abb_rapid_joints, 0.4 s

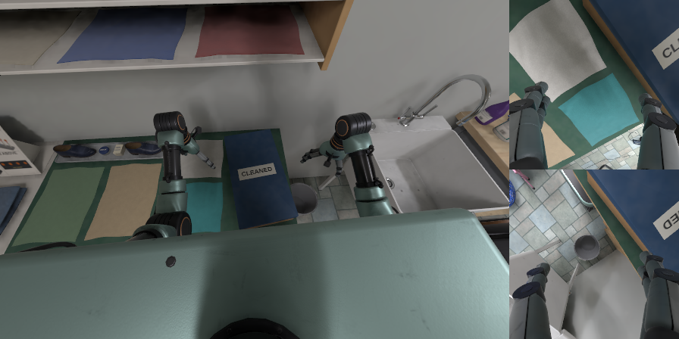R joints 5 21 111 27 -115 -46, 413 -303 222, -3 5 -100, 56 83 3, 126, tips 0 -75 146, 12 74 147, -12 74 147. L joints 18 -3 93 2 -108 54, 511 203 199, 5 -9 -99, -61 -79 4, 126, tips 0 75 145, 12 -74 147, -12 -74 147. Torso joints 914. Base. Head -6 63. Camera 110 3 836, 45 -5 -89, -10 -100 1
T_ROB_R: MoveAbsJ [4.6,21.3,111.3,27.4,-115.4,-46.1], vmax, fine, tool0;
T_ROB_R: g_MoveTo 126.1;
T_ROB_R: Set_thumb [0.0,-74.9,145.6];
T_ROB_R: Set_index [11.5,73.7,146.7];
T_ROB_R: Set_middle [-11.5,73.7,146.7];
T_ROB_L: MoveAbsJ [17.8,-3.4,93.0,1.7,-108.0,54.0], vmax, fine, tool0;
T_ROB_L: g_MoveTo 126.1;
T_ROB_L: Set_thumb [0.0,75.2,145.4];
T_ROB_L: Set_index [11.5,-74.1,146.5];
T_ROB_L: Set_middle [-11.5,-74.1,146.5];
Set_torso [914.0];
Set_base [0.0,0.0,0.0];
Set_head [-5.6,63.0];

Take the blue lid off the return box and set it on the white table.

T_ROB_R: MoveAbsJ [4.5,21.3,111.6,27.3,-115.6,-46.0], vmax, fine, tool0;
T_ROB_R: Set_index [11.5,73.6,146.8];
T_ROB_R: Set_middle [-11.5,73.6,146.8];
T_ROB_L: MoveAbsJ [17.7,-3.4,93.3,1.9,-108.1,54.0], vmax, fine, tool0;
Set_base [0.6,-1.0,0.0];
